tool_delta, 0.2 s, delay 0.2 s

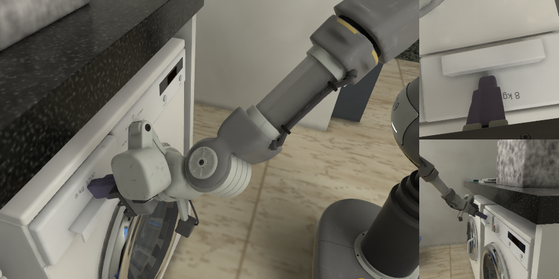R -157 427 377, -83 50 26, -30 0 -96, 0. Camera 1221, 3 64 77, 100 -5 0

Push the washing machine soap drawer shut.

R494500510500500500500
